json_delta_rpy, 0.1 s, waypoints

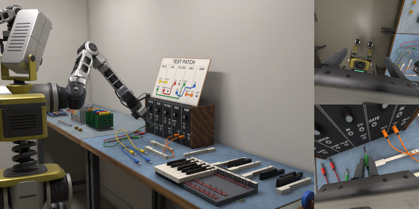R 203 -639 106, 4 -64 -77, -100 -5 0, 12. L 341 -3 464, 0 0 -100, 0 -100 0, 110. Base. Camera -1471 34 495, 91 -39 -16, -39 -92 0

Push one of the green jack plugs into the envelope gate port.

{"right": {"position": {"x": -19.8, "y": -15.5, "z": 8.7}, "rotation": {"roll": -0.1, "pitch": 0.0, "yaw": 2.1}, "grip": 0.00}, "left": {"position": {"x": 0.1, "y": -0.7, "z": -0.4}}, "base": {"forward": 0.3, "left": 0.1, "turn_left": 0.0}}
